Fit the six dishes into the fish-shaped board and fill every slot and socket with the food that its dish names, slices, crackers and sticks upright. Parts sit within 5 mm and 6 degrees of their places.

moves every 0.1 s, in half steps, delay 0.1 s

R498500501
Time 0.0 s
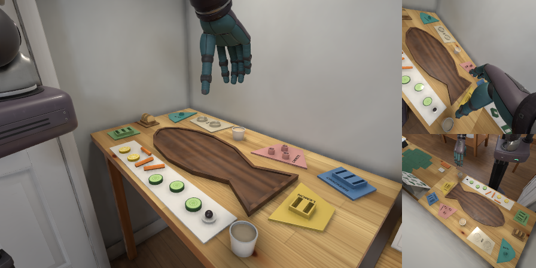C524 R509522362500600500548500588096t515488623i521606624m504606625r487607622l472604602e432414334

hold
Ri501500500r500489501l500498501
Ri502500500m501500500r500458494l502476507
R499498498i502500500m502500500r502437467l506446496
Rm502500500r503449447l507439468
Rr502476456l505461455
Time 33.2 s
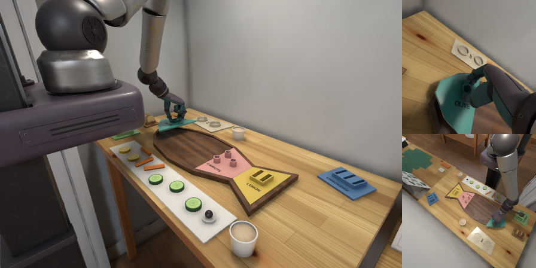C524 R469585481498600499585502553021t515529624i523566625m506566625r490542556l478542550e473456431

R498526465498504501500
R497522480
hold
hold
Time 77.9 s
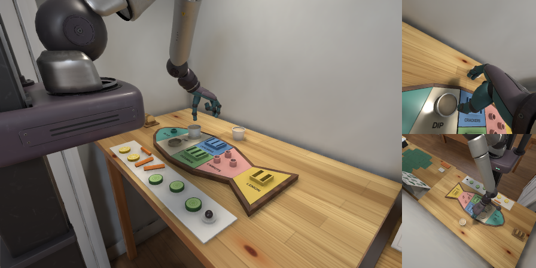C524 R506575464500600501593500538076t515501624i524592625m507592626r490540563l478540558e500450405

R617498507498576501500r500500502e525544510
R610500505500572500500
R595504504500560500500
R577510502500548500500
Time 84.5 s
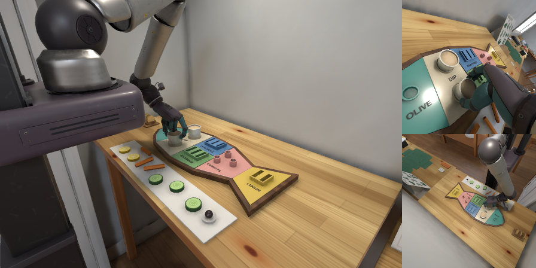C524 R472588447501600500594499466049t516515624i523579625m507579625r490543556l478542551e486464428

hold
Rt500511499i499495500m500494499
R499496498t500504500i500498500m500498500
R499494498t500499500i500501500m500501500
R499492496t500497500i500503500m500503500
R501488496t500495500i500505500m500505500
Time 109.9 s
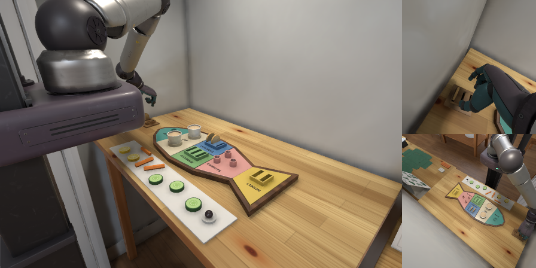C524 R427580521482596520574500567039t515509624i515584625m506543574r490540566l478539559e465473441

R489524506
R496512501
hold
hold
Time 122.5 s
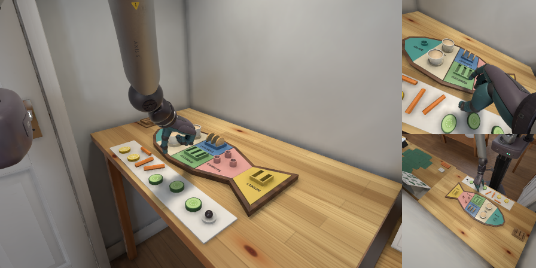C524 R480578401482596522577500564042t515507624i515586625m506543574r490540566l479539560e477451331

R474504492472490476500t500503500i500497500m500501500r500501500l501500500
R466506489463488467500t500499500i500501500m500500501r500500501
R455508487455486457500m500500501r500500501l500500501
R451510482448484449500t500498500e388480685
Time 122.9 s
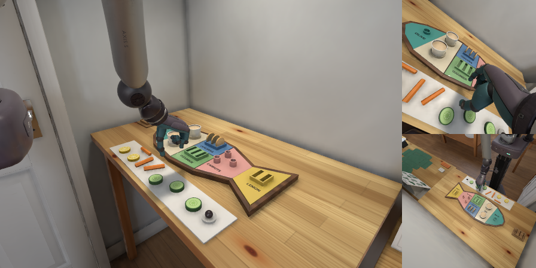C524 R476579399496600505573500568038t515510624i515583625m506544574r490540566l479539559e471445346

R448512478446482443500i500501500e379506684
R447514477444482439500e377530672
R447514477447482441500e382554655
R451516475449484442500e390570637
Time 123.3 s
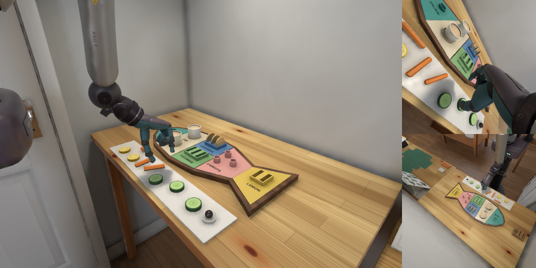C524 R468581395529593476566499575039t515509624i515584625m506544574r490540566l478539559e452444377

R458520477458486449500
R465524481466490459500
R476534485477492472500
R485538488487496481500
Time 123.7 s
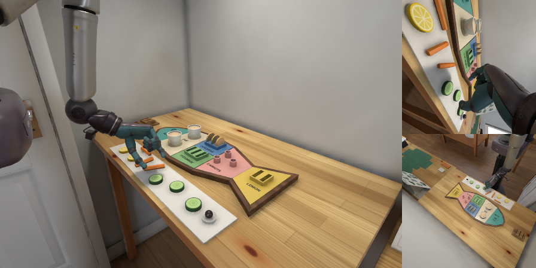C524 R462584391556572459559500580040t515509624i515584625m506544574r490540566l478539559e435457397

R493530492
hold
R499504498
hold
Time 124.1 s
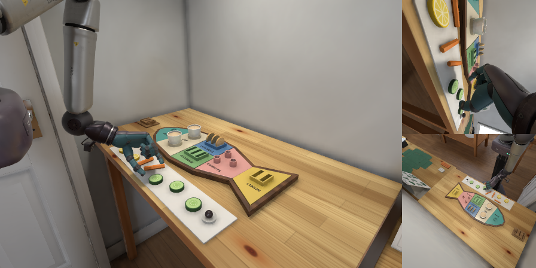C524 R461589390560567457558500581040t515509624i515584625m506544574r490540566l478539559e431466404

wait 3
R501500497
hold
hold
R503520497498498501500
R503538497
R503550497
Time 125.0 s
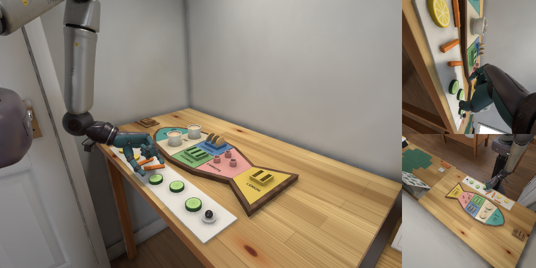C524 R462590391560567457558500581040t515509624i515584625m506544574r490540566l478539559e431467404

R499544498t500501500i500499500
R499532498t500505500i500495500m500500499r500500499l501500499
R499520498m499500500r499500500l501500500
Rt500511500i500488500m500500501r500500501
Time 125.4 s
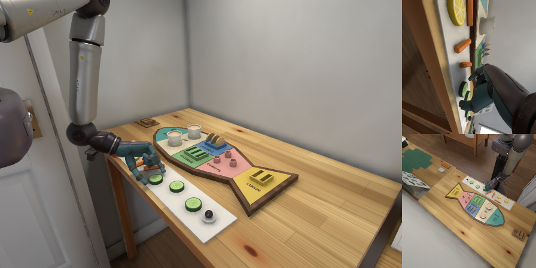C524 R462598391561567457558501582038t515510624i515583625m506544574r490540566l479539559e431476406

R499504498t500511500i500495500m500500501r500500501
Ri500495500
Rt500498500
Rt501500499i501492499m500500498r500500498l500500499
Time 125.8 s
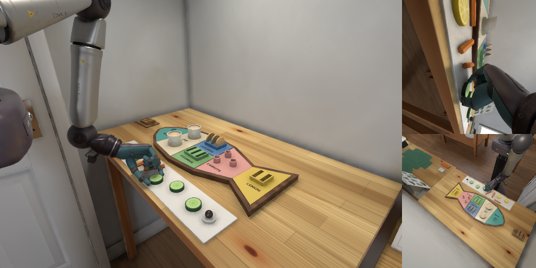C524 R462599391561567457558501582024t515520625i515576625m506543575r490540566l479539559e431477407

Rt501503499i501491499m500500497r500500497l500500497
Rt501507499i501492499m500500497
Rt501508499m500500497r500500497l501500497
R501494496m500500497r500500497
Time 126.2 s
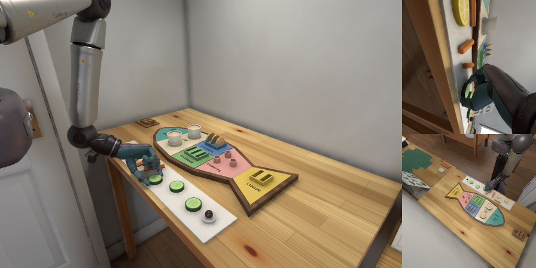C524 R462599391561567457558501582025t515518624i515572625m506543572r490540564l479539557e431477407

R501486497m500500497l501501498
R506470504504502505500m500500497r500500497l500500498
R514458514511504513500
R527454528520506525500t500507499m500500497r500501498l500501498
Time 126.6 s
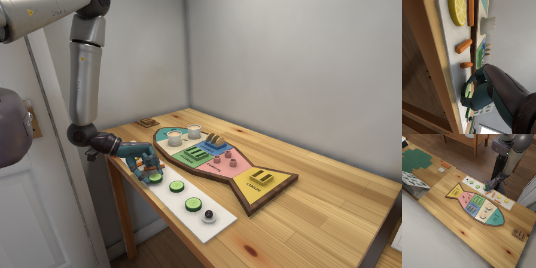C524 R462597391560567457558501582024t515519624i515572625m506544568r490540561l479540555e432475406

R540456541528510537500
R553460553538512548500
R561460563546514556500m500501499r500501499l500501499e604406375
R567460567551514560500
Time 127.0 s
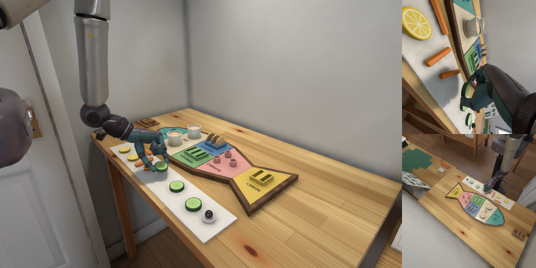C524 R467590398543583466562500578024t515519624i515572625m506544565r490541559l479541553e442458395

R572460570554514561500
R571462568555516559500i500493499r499501499
R571464568557516558500
R565468564556514554500
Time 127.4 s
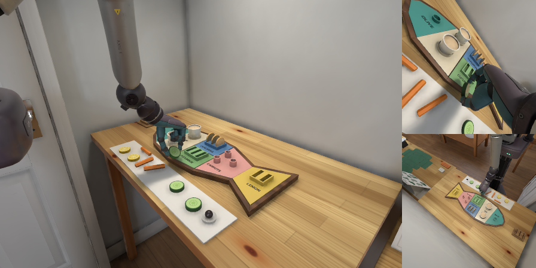C524 R478585412508599492569500573024t515519624i515572625m506545565r490542558l479541552e461448370

R564472560554514549500
R554480551546512541500
R542492540539510533500
R527510528529508521500
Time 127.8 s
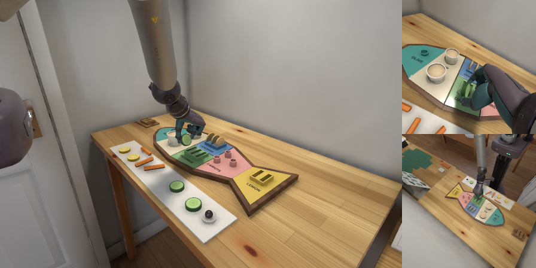C524 R487580424479595522574501567024t515519624i515572625m506545565r490542557l478541552e479457344

R517524517518506515500
R507524508
R501514504
R498504501502500499500
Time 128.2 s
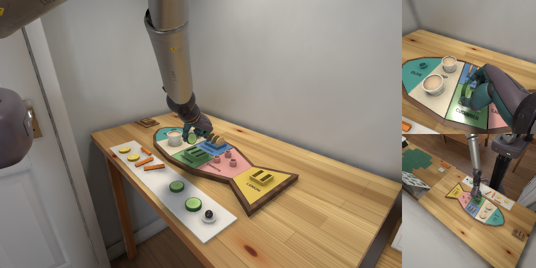C524 R491582428470589535577501564024t515519624i515572625m506545565r490542557l478541552e486471333

R497500499502500499500
hold
hold
hold
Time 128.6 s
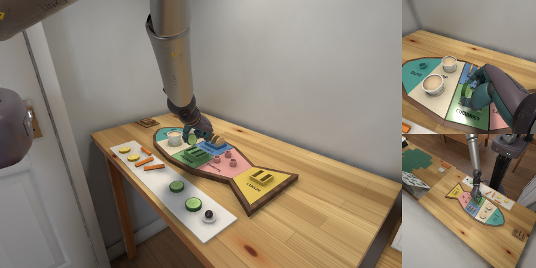C524 R491583428470588536577500564024t515519624i515572625m506545565r490542557l478541552e487472332

hold
R498498501
R496498501
hold
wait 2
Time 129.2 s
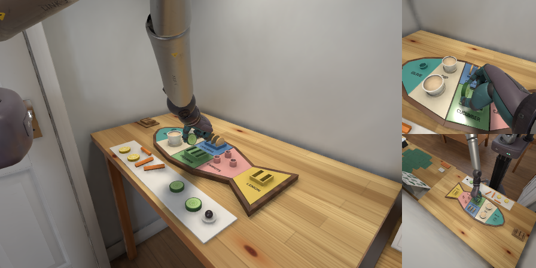C524 R491583428470588536577500564024t515519624i515572625m506545565r490542557l478541552e487472332

R499510496503500501500
R499522496503502501500
R499526496503502501500
R496522501
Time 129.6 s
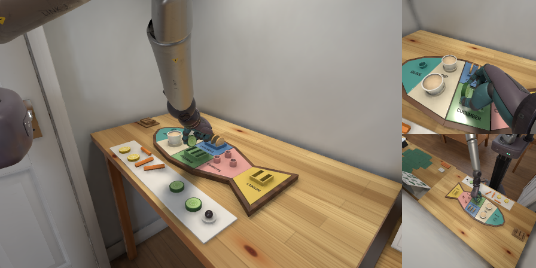C524 R491585428470588537577500564024t515519624i515572625m506545565r490542557l478541552e487475331

R495512504
R494506506503500501500
R496504501506500506500
R501508496512500510500
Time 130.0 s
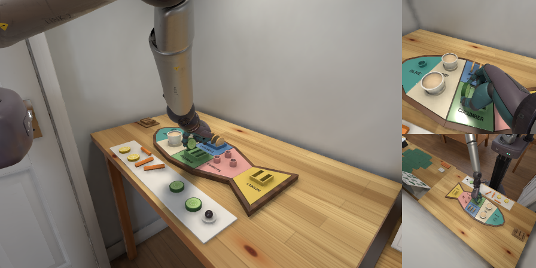C524 R490588429469587538577500564024t515519624i515572625m506545565r490542557l478541552e488478331

R505510490518500515500
R507512489523500517500
R507514489524500519500
R507514489521500516500
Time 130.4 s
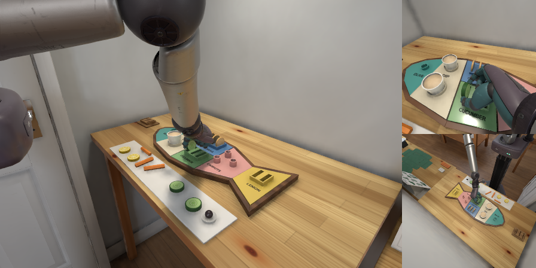C524 R491590428462580547577500564024t515519624i515572625m506545565r490542557l478541552e490490320

R504510492515500512500
hold
hold
hold
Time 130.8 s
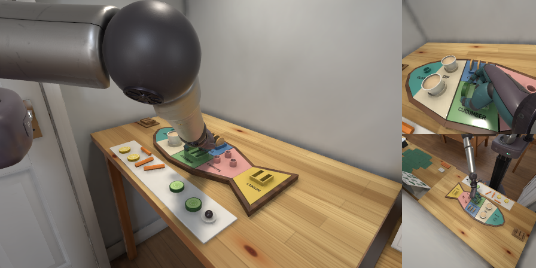C524 R492591427456573553577500564024t515519624i515572625m506545565r490542557l478541552e488504309

hold
Rt500503500i501496500
R497496499t499500500i500500501
R498494501t500498500i500502500
R498492501t500496500i500504500
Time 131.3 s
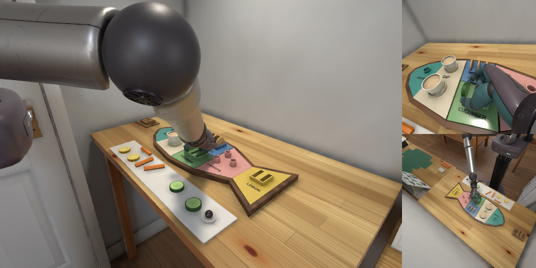C524 R492591427456573553577500564025t515518624i515573626m506545565r490542557l478541552e488504309

R500488500t501490500i500512499m500499502r500500502l500499502
R499482496499500498500t500489500i500513499m500499505r500500503l500498503
R498468488494500496500t500493500i500509499m500499507r500499504l501498503
R496458476488500490500t500499500i500501500m500500506r500500504l501498503
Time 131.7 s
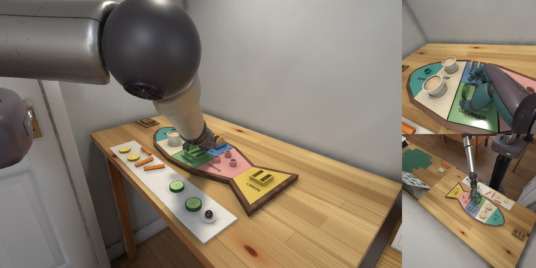C524 R492589427457573553577500564039t515510624i515583625m506544567r490542559l478540554e488502309

R493460458475500479500t500502500m500500504r500500502l501499503
R493472439464500470500m500500503r500500502l500500502
R494484419452500460500r500500502l500500502e469312609
R493492405443500455500e446316639
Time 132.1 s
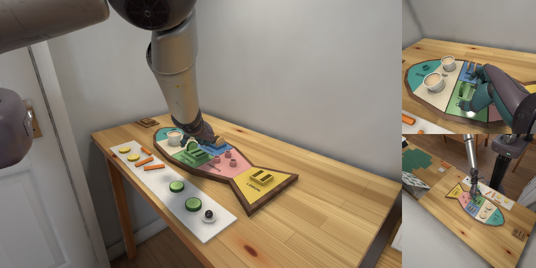C524 R491584421465583543577500564040t515509624i515585625m506543573r490542563l479539557e488482315

R494496396437500450500r500500502l500500502e425334663
R495496391434500447500r500499501e409366673
R495496391434500447500r500499501e401402674
R495496391434500447500
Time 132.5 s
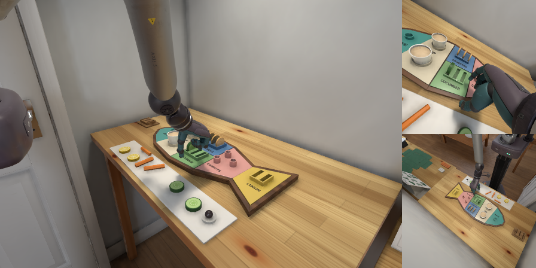C524 R491584403491599511577500564039t515509624i515584625m506543574r490541565l478539559e478453339

R495500391434500447500
R495502391434500447500
R496504395437498448500e443538627
R496506401441498453500
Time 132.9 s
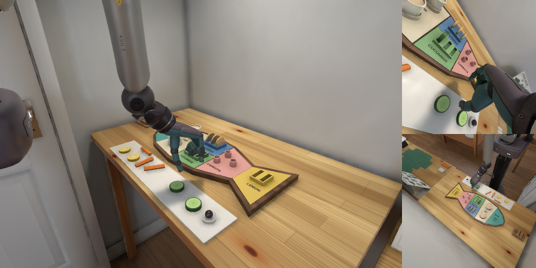C524 R492583383521594474577500563039t515509624i515584625m506543574r490541566l478539560e462446366

R495512415450500461500
R495518432459500468500
R496530453472500476500
R498536471482500485500
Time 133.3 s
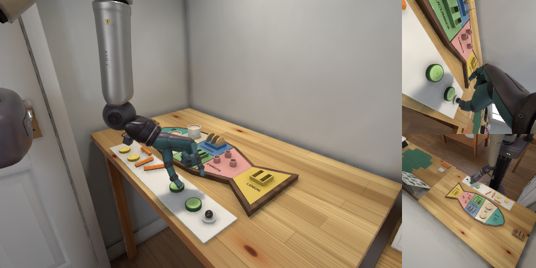C524 R492584367543574448577500564039t515509624i515584625m506543574r490541566l478539560e457457382

R498530484
hold
hold
hold
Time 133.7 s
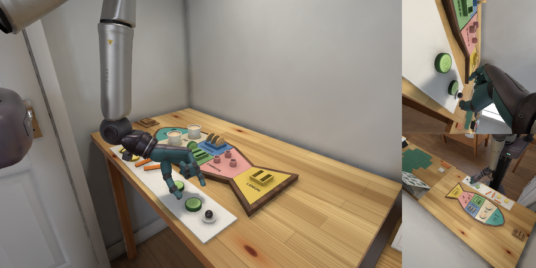C524 R492589363547567443577500564039t515509624i515584625m506543574r490541566l478539560e457466388

hold
hold
hold
R501500497
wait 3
R499518496
R500538494
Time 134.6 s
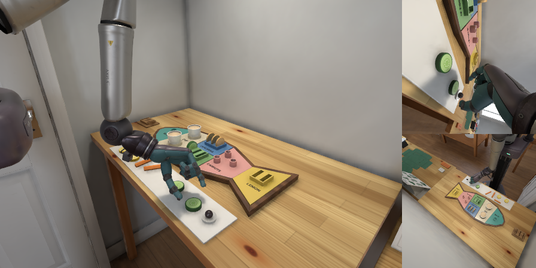C524 R492589363547567443577500564039t515509624i515584625m506543574r490541566l478539560e457466388

R501548496
R501544496
R499530498t501505500i501495500m500500499l501501499
R497520499t500505500i500495500m500501500l501500500
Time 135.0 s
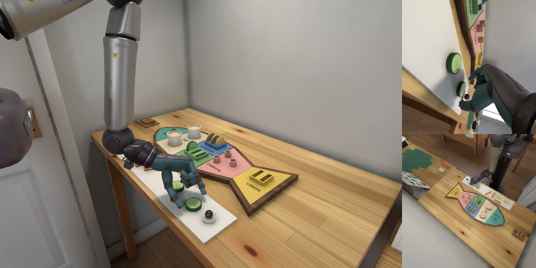C524 R493596363547567442577500563039t515509624i515584625m506543574r490541566l478539560e459474390

R499510498t500511500i500488500
R499506498t500507500i500493500m500500501
Rt500504500m500500499l500500499
Rt501506499i501494499m500500497r500500497l500500497
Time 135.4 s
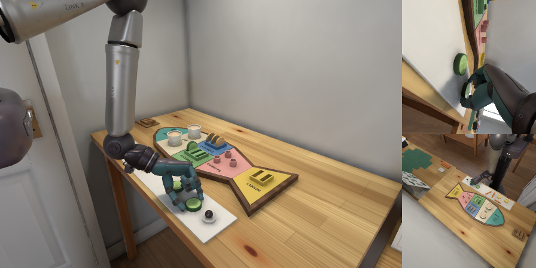C524 R492599363547567443577500564026t515518624i515575625m506544574r490541566l479539560e459477390

Rm500500497l501500497
Rt501507499i501493499m500500497r500500497
Ri501493499m500500497r500500497l501501497
Rm500500497
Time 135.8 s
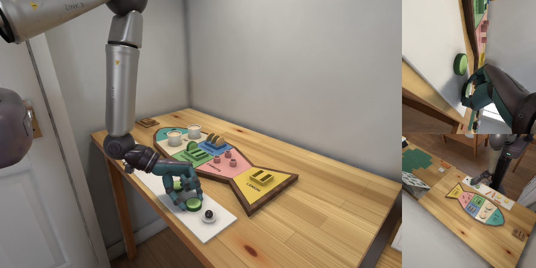C524 R492599363547567443577500564024t515520624i515573625m506544570r490540562l479539556e459477390

R499494498m500500497r500500497l500500498
R499486498t501507499m500500497r500501497l500501498
R499470509506500504500t501504500i500495500m500500497r500501498e502460482
R501458521512500510500i500496500m500500499l500501500
R504452545525500521500m500500501r500501501
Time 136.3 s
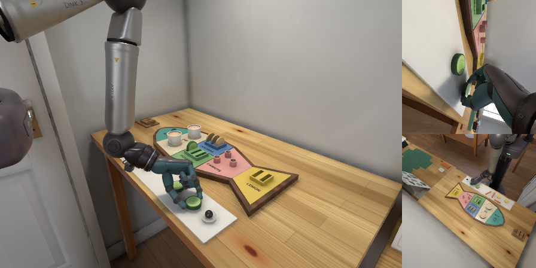C524 R492597363547568443577500564023t515520624i515573625m506544566r490541559l479540553e459474390

R507456566536500530500r500500501l500500501
R509460590548500538500r500500501
R512460604557500545500
R513460614563500550500
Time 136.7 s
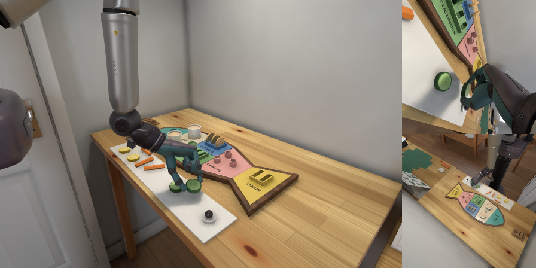C524 R493590374535583457577500564024t516519624i515573626m506544567r490541560l478540554e461458379

R512460617563500552500t500507499i501493499
R512462617563500552500e567486355
R514464616563500552500t500508499i501492499m500500499r500501499e580520344
R514466610563500550500m500500498r500501498l500500499e584554342
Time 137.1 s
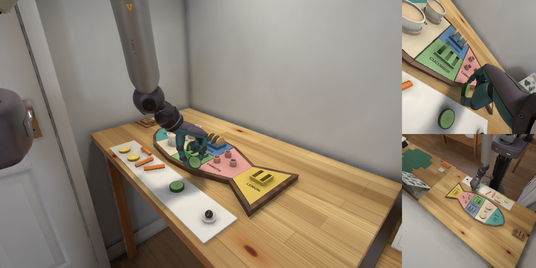C524 R493585396507599491577501564023t515520624i515573626m506544567r490541560l478540554e468448358

R515470601559500545500e579582353
R511478585550500537500t500508499i500492498l500501499e568596376
R510490569541500530500
R506510547529502521500
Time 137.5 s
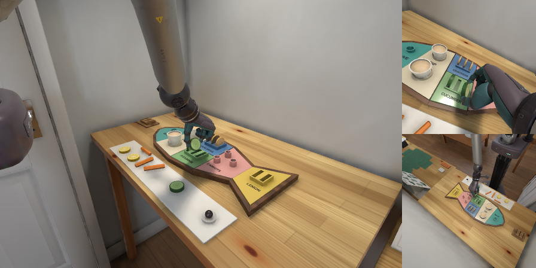C524 R495580415480595524577500564023t515520624i515572626m506544565r490542558l478541553e481458334

R504526528517502513500
R500524513
R498514505t500506499i501495499
R496504501503500501500t500505499m500500501r500500501l501499501
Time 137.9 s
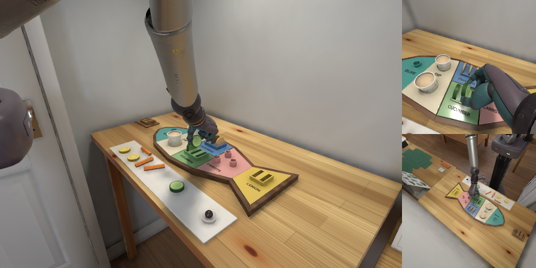C524 R495582422471589536577500564023t515520624i515572625m506544565r490542558l478541553e487472326

R497500499m500500502
Rr500499502
Rl500500501
R497500499
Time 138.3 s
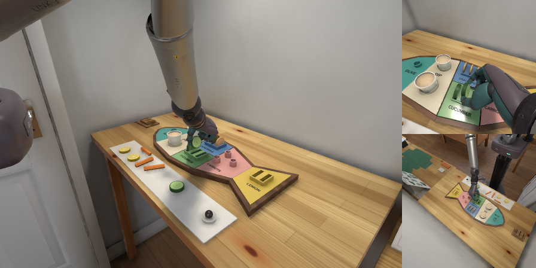C524 R495583423470588537577500564024t515519624i515572625m506544567r490542559l479540554e487473325

R498510501
R498522501503500501500
R498526501
R498522501
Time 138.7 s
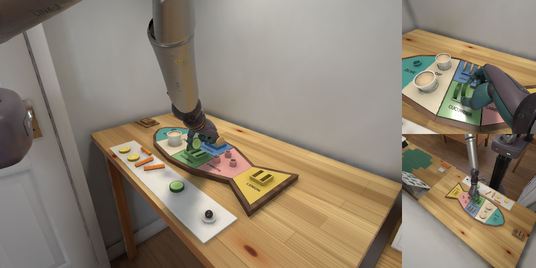C524 R495585423470588537577500564024t515519624i515572625m506544567r490541560l478541554e488475325

R497512503500500500500
R493506505500500500500
R496506501506500504500
R501508496512500510500
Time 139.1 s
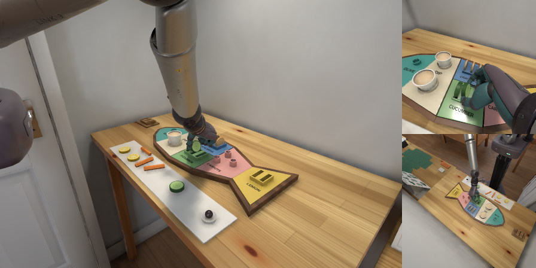C524 R495587424469588537577500564024t515519624i515572625m506544567r490541560l478541554e488479325

R507510489518500515500
R507510489521500518500
R507512489524500519500
R505514492521500518500
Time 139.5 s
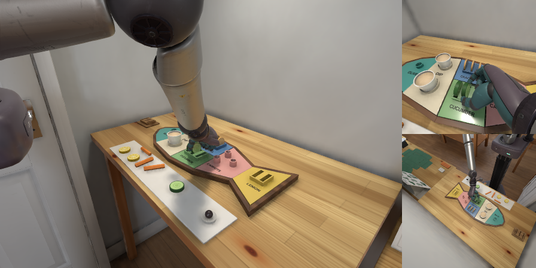C524 R495589423462580546577500564024t515519624i515572625m506544567r490541560l478541554e489490314

R504510494515500512500
hold
hold
hold
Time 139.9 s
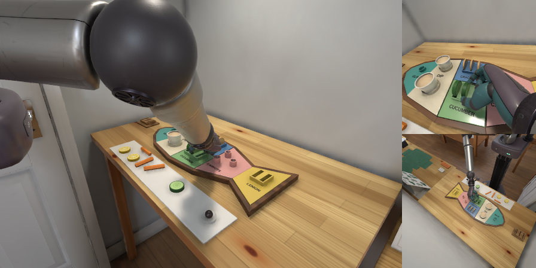C524 R496591422457573552577500564024t515519624i515572625m506544567r490541560l478541554e487504305

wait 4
R496498499
hold
hold
hold
Rt500504500i500497500m500500501
Rt500502500i500499500m500500501
R497496499t500499500i500501500m500500499
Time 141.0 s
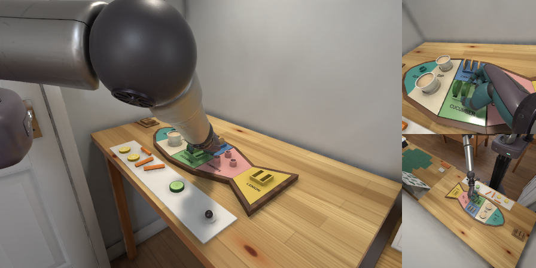C524 R496591422457573552577500564024t515519624i515573625m506544567r490541560l478541554e487504305

R497494499t500497500i500503500m500500499
R497488499t500495500i500505500
R497480499499500498500t500498500i500502500m500500502r500500502l500500501
R496464495496500495500t500492500i500508500m500500504r500499503l500500502
